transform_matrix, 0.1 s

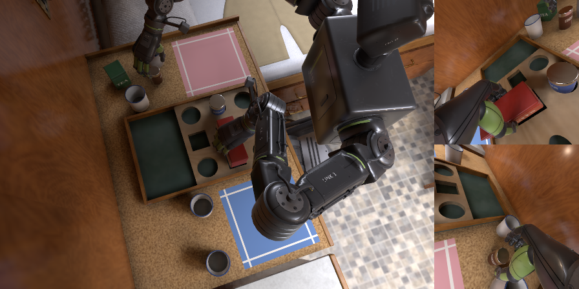R 587 -194 92, -2 -1 -100, 64 77 -2, 58, tips 15 10 125, 21 83 126, 4 82 126, -13 83 121, -27 82 111. L 355 85 80, -8 -1 -100, -98 -21 8, 51, tips 15 -13 124, 21 -79 125, 4 -79 125, -12 -79 122, -27 -77 109. Base. Camera 428 395 969, -3 -32 -95, -100 9 0
right matrix: -0.769 0.640 -0.020 0.587 0.640 0.769 -0.010 -0.194 0.009 -0.020 -1.000 0.092; gripper: 0.058; thumb: 0.015 0.010 0.125; index: 0.021 0.083 0.126; middle: 0.004 0.082 0.126; ring: -0.013 0.083 0.121; little: -0.027 0.082 0.111
left matrix: 0.207 -0.975 -0.076 0.355 -0.978 -0.207 -0.012 0.085 -0.005 0.077 -0.997 0.080; gripper: 0.051; thumb: 0.015 -0.013 0.124; index: 0.021 -0.079 0.125; middle: 0.004 -0.079 0.125; ring: -0.012 -0.079 0.122; little: -0.027 -0.077 0.109
base: 0.000 0.000 0.000

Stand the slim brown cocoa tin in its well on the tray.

right matrix: -0.768 0.639 -0.024 0.588 0.640 0.768 -0.012 -0.195 0.010 -0.025 -1.000 0.087; gripper: 0.053; thumb: 0.015 0.016 0.125; index: 0.021 0.080 0.126; middle: 0.004 0.080 0.126; ring: -0.013 0.082 0.121; little: -0.028 0.084 0.109
left matrix: 0.199 -0.976 -0.086 0.356 -0.980 -0.199 -0.001 0.086 -0.016 0.084 -0.996 0.077; gripper: 0.036; thumb: 0.014 -0.033 0.121; index: 0.021 -0.069 0.124; middle: 0.004 -0.073 0.124; ring: -0.013 -0.075 0.121; little: -0.027 -0.075 0.109
